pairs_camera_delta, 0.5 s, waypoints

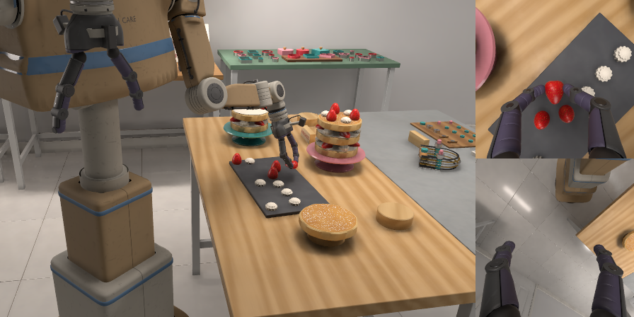R -211 -72 707, -3 92 40, 61 -30 73, 126, tips 0 -74 146, 0 74 147. L 180 11 1489, 31 92 21, -45 35 -82, 27, tips 0 21 147, 0 -23 147. Base. Camera 1522, 3 -92 -40

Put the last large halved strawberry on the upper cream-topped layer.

R: position x=+0 y=+0 z=+0 rotation rx=+0.1 ry=+0.0 rz=+0.0 index index_x=+0 index_y=+0 index_z=+0 | L: position x=-40 y=-109 z=+55 rotation rx=+1.0 ry=-28.0 rz=-10.9 grip=-15 thumb thumb_x=+0 thumb_y=-5 thumb_z=-1 index index_x=+0 index_y=+7 index_z=-2 | base forward=+0 left=+0 turn_left=+0.0
